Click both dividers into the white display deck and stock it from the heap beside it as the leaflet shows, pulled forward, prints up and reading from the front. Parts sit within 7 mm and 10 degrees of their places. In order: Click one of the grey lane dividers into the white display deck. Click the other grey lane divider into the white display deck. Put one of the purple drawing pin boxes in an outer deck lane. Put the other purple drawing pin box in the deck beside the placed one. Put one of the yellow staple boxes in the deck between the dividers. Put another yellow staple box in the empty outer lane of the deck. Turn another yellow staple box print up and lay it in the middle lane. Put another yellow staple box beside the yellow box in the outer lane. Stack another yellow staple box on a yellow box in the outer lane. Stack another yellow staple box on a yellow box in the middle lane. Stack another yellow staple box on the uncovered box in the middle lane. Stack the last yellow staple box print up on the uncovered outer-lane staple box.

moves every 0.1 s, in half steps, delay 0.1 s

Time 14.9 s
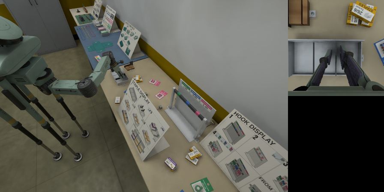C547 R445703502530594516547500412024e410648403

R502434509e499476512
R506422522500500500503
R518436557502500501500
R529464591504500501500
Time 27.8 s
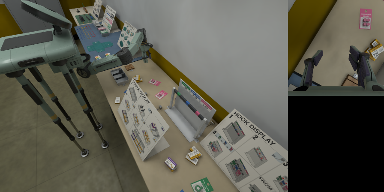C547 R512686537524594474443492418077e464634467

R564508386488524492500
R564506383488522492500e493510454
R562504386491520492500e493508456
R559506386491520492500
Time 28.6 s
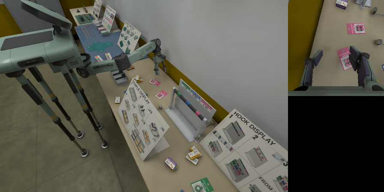C547 R539688488522586455419491442077e461636452

R563504385491518489500
R560504385491516489500
R562506386491516489500
R560506388491516489500
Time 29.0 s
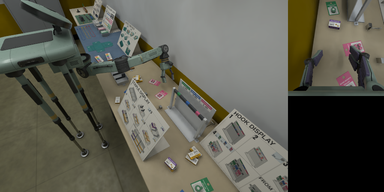C547 R553690463522582447411494454077e462640450

R556504395492516488500
R551504404492514488500
R541504424492510491500
R528504450495506493500
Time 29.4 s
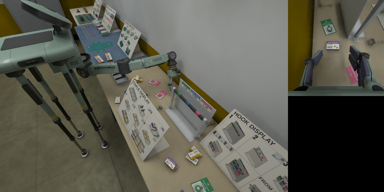C547 R564690441521577440406498465077e465646454

R517500478497502495500
R507500495
hold
hold
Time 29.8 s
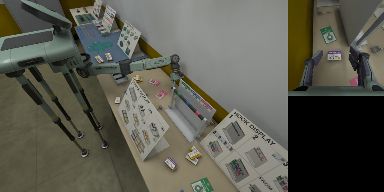C547 R567691436521576438406500467077e466647456

R504518501500498500500
R506538500500496500500
R507554501500496500500
R507558498500496500500
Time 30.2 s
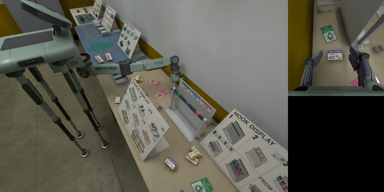C547 R568696436523576438406500465077e466650455

R506552500
R503538500
R500520500
hold
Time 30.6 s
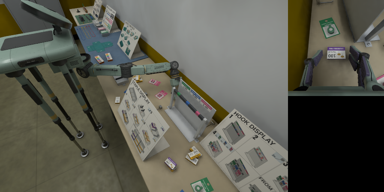C547 R569706436523576439407500464077e466654454

hold
R500500500500500500460
R500500500500500500460
R500500500500500500460
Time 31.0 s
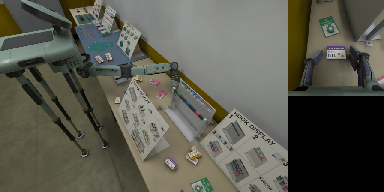C547 R569706436523575439407500464076e466654454

R500498500500500500460
R500498500500500500460
R500500500500500500460
R500500500500500500490
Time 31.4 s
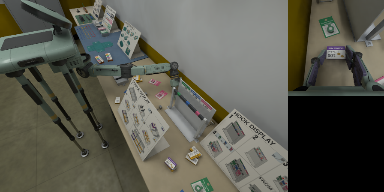C547 R569706436523575439407500464055e466654454

R500500500500500500490
R500500500500500500490
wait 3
R500478500
R499452501
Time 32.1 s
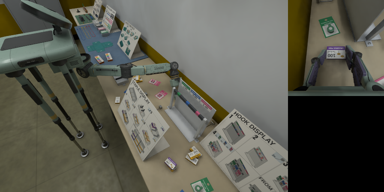C547 R569706436523575439407500464055e466654454

R497420506
R491408516
R472424550
R452454583500502500500
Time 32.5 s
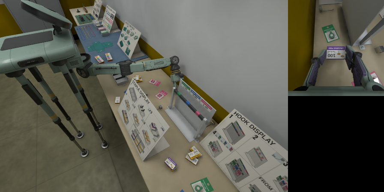C547 R568691438523576439407500464055e465647455

R439480601
R437494607
R435502608500504503500
R438504608
